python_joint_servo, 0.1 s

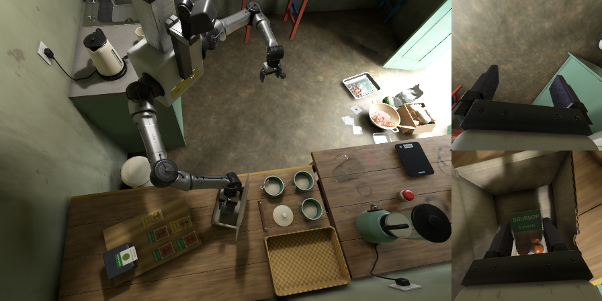R joints 83 36 -111 79 56 -79 -61, 630 -342 48, 24 -52 -82, -90 -43 1, 55. L joints 27 84 -31 126 -98 87 6, 374 424 167, 6 -1 -100, -53 -85 -2, 94. Torso joints 322. Base. Camera 679 -490 1192, -20 32 -93, 80 60 4
right.servo_j([1.455, 0.633, -1.942, 1.379, 0.972, -1.381, -1.061])
right.gripper.move(0.055)
left.servo_j([0.471, 1.459, -0.535, 2.191, -1.718, 1.526, 0.110])
left.gripper.move(0.094)
torso.move(0.322)
base.move(0.000, 0.000, 0.000)

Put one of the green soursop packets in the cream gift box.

right.servo_j([1.436, 0.615, -1.965, 1.350, 0.968, -1.346, -1.046])
right.gripper.move(0.053)
left.servo_j([0.472, 1.459, -0.534, 2.191, -1.716, 1.527, 0.111])
torso.move(0.321)
